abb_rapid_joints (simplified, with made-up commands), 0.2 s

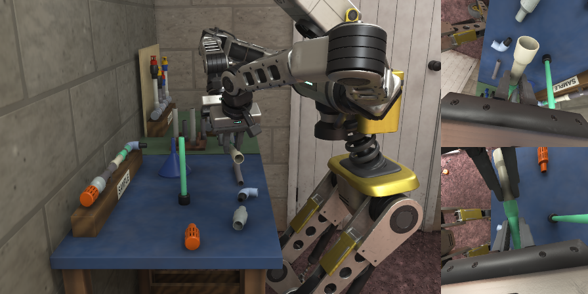R joints 110 29 -102 118 -70 54 -7, 340 24 171, -3 44 -90, 100 1 -3, 18. L joints 125 51 -120 126 -58 50 152, 340 87 172, -2 -49 -87, 100 1 -3, 18. Torso joints 297. Base. Camera 551 1044 472, -18 -94 -29, -98 19 -2
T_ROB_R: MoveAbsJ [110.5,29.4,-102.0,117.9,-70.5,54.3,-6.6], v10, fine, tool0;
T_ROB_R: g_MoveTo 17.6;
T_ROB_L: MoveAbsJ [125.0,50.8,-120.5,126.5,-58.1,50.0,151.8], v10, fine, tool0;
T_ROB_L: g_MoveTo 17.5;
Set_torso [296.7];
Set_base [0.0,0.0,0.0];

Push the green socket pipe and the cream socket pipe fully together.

T_ROB_R: MoveAbsJ [109.4,29.0,-101.4,118.0,-71.3,50.8,-6.2], v50, fine, tool0;
T_ROB_R: g_MoveTo 0.0;
T_ROB_L: MoveAbsJ [123.7,50.2,-119.7,126.6,-57.6,46.8,151.8], v40, fine, tool0;
T_ROB_L: g_MoveTo 0.0;
Set_base [-0.2,0.0,0.0];
